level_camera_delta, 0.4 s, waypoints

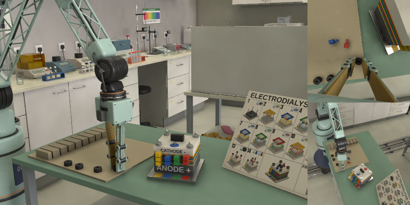R -146 511 1211, 0 100 0, 63 0 -78, 28. Base. Camera 1397, -1 23 97, 100 3 0

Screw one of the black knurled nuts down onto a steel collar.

R501481500500500500494 B500500500
